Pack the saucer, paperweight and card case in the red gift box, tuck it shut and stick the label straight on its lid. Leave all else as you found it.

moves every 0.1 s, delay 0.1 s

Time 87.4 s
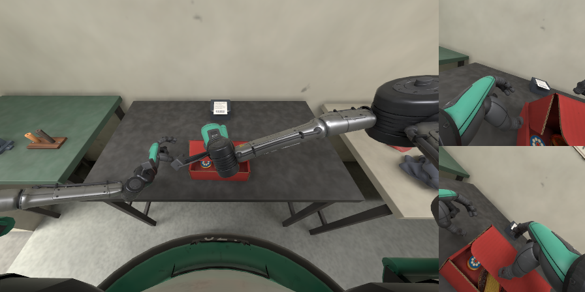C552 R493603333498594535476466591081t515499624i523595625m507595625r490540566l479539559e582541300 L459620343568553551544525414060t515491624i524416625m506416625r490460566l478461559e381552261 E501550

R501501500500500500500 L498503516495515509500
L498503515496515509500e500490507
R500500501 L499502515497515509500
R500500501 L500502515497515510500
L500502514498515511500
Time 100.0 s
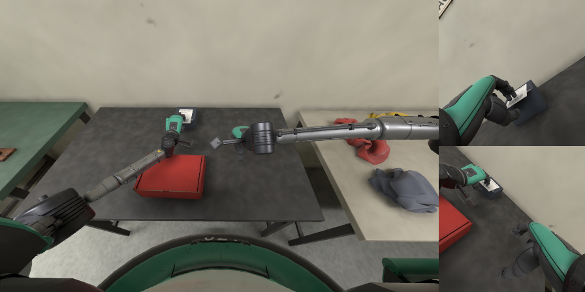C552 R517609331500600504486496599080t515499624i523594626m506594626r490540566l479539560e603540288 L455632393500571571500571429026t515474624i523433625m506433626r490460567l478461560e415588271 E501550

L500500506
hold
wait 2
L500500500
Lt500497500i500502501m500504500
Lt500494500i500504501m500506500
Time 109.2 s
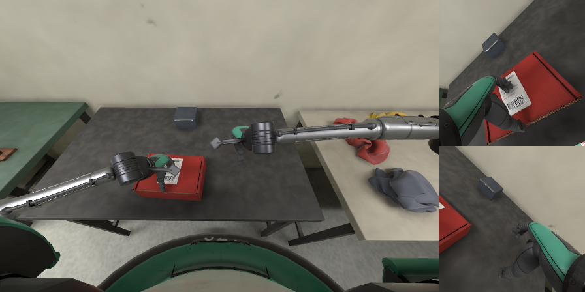C552 R517609331499600504486496599080t515499624i523594626m506594626r490540566l479539560e603540288 L453627313499599489495489401089t515504625i524396624m506405625r490460566l479461559e380562248 E501550

L499502493501500500500i500504501m500488499
L499502495i500508502
hold
Lm500498501
Li500501500m500499501
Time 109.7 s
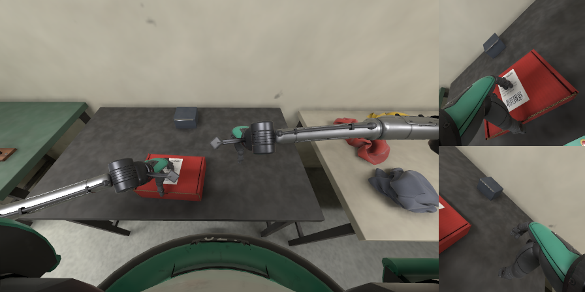C552 R517609331500600504486496599080t515499624i523594626m506594626r490540566l479539560e603540288 L453627311499600491495491401092t515505625i524401625m506396624r490460566l479461559e379561246 E501550

L500500501t500498500i500503500m500502501
L500494502t500493500i500509500m500510501
L500488504500500500500t500489500i500513500m500513501
L500489508502501500500t500490499i500512500m500512500
L500496512503501500500t500490500i500512500m500512500
L501501512503501499500t500489500i500512500m500512500
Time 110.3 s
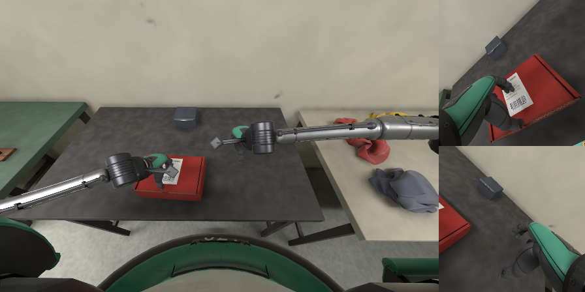C552 R517609331500600504486496599080t515499624i523594626m506594626r490540566l479539560e603540288 L452624314499600493494493400063t515492624i524417625m506411625r490460566l479461559e379560247 E501550

L501502511503501499500t500488500i500512500m500512500
L500502511503500500500t500490500i500512500m500512500
L501502511503500500500t500491500i500511500m500512500
L501505511503501500500t500491500i500505500m500512500
L501509511503501500500t500490500i500504500m500505500
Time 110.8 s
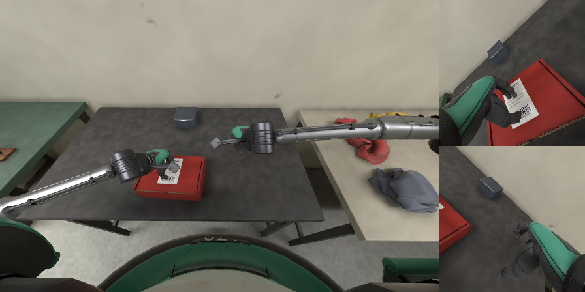C552 R517609331500600504486496599080t515499624i523594626m506594626r490540566l479539560e603540288 L453625320500600498493498400029t515477625i524435625m506431626r490460566l479461559e381563248 E501550

L500511507t500496500m500506500
L500511502501500500500t500496500
Lt501495499i500503500m500504499
Lt501488497i499505499m500505498r500500497l500499498
Lt501490497i500504499l501500497
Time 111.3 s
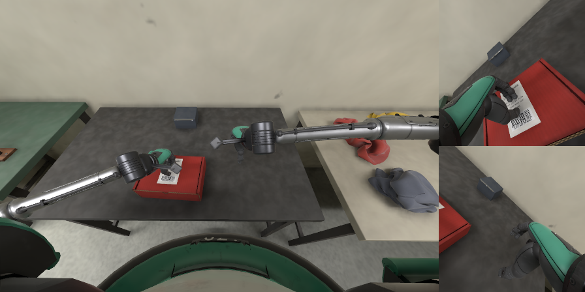C552 R517609331500600504486496599080t515499624i523594626m506594626r490540566l479539560e603540288 L453628323500600501493501400014t515467624i523438625m506438624r490460565l479461559e382566249 E501550

L499505498t500503501i500499500m500499501r500500501l500500501
Lt499510502i501494501m500494502r500500502l500500502
L499503498t499515502i501486501m500489501l500500502
Lt500519501i501478501m500483501
Lt500525500i501473500m500477500
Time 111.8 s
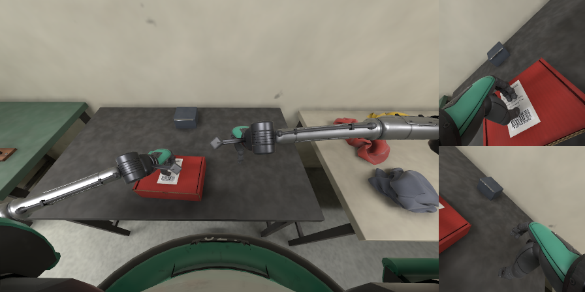C552 R517609331500600504486496599080t515499624i523594626m506594626r490540566l479539560e603540289 L453628323500600501493501400037t515479625i524428625m506427625r490460566l479461559e382565249 E501550

Lt500529498i500467498m500473499
L499503500t500524498i499467496m499470497
Lt500510500i498472495m499475497
Lt500500501i499497500m500482498
Lt500496501i501511503
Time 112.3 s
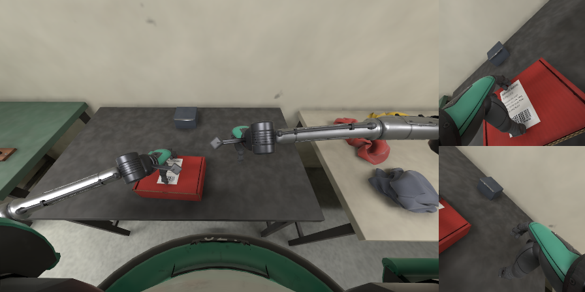C552 R517609331500600504486496599080t515499624i523594626m506594626r490540566l479539560e603540288 L453629322500600500493500400096t515504624i523390621m506393622r490460566l479461559e382566248 E501550

Li501515504m501504502
Lt500496501m500505503
L500499499t500492501i500509502m500507503
L500489498t500497501i500505502
L500476499t500507500i500496501m500501502
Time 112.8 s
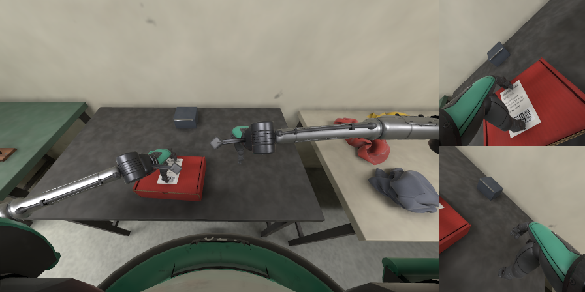C552 R517609331500600504486496599080t515499624i523594626m506594626r490540566l479539560e603540288 L453627322500600500493500400081t515497625i524405625m506397625r490460566l479461559e381565248 E501550

L497469500500501500500t500514498i500491499m500497500
L492471500500502499500t500512498i500493499
L479480500500504499500i500495499m500498500
L466489500500507499500
L459494499501508499500
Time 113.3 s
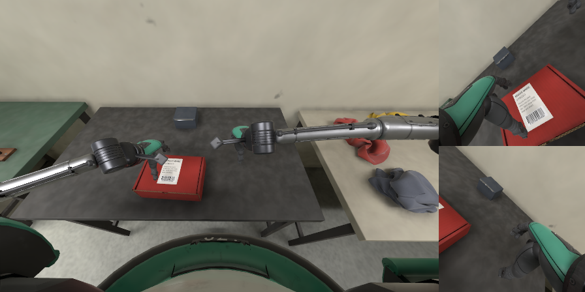C552 R517609331499600504486496599080t515499624i523594626m506594626r490540566l479539560e603540288 L444615322501600500486501401096t515512623i524394624m506394625r490460566l479461559e375548245 E501550

L457495498503507498500
L458494497504505498500
L460492496505504499500
L461491494506503499500
L462491493507502499500
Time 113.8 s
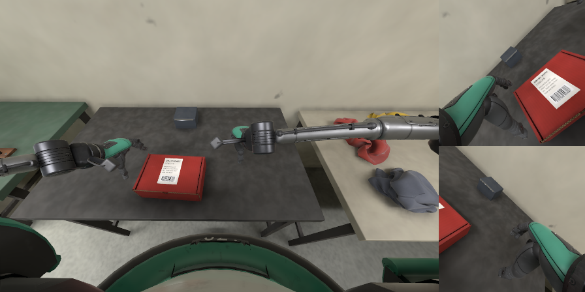C552 R517609331499600504486496599080t515499624i523594626m506594626r490540566l479539560e603540288 L420611321503599510477511403096t515512623i524394624m506394625r490460566l479461559e374517236 E501550

L468492494507501499500
L476493494506500499500
L487496496
L496499499
hold
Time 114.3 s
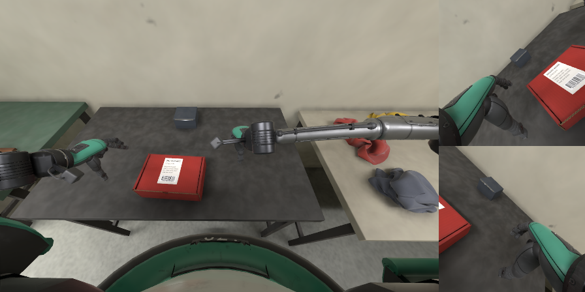C552 R517609331500600504486496599080t515499624i523594626m506594626r490540566l479539560e603540288 L411609319505598517476518404096t515512623i524394624m506394625r490460566l479461559e376512228 E501550

hold
hold
hold
hold
hold
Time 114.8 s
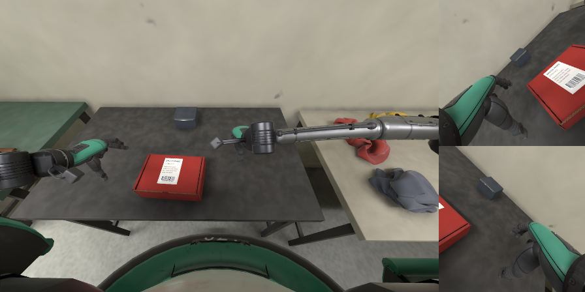C552 R517609331500600504486496599080t515499624i523594626m506594626r490540566l479539560e603540288 L411609319505598517476517404096t515512623i524394624m506394625r490460566l479461559e376512228 E501550

hold
hold
hold
hold
hold
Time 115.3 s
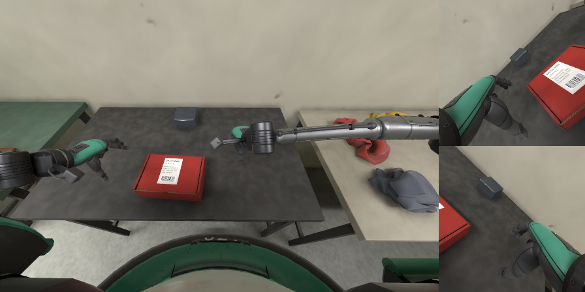C552 R517609331500600504486496599080t515499624i523594626m506594626r490540566l479539560e603540288 L411609319504598517476517404096t515512623i524394624m506394625r490460566l479461559e376512228 E501550

hold
hold
hold
hold
hold
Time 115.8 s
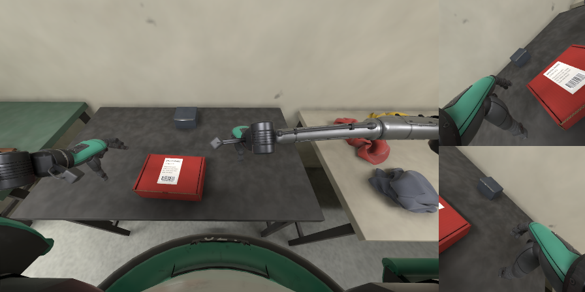C552 R517609331500600504486496599080t515499624i523594626m506594626r490540566l479539560e603540288 L411609319504598517476517404096t515512623i524394624m506394625r490460566l479461559e376512228 E501550

done
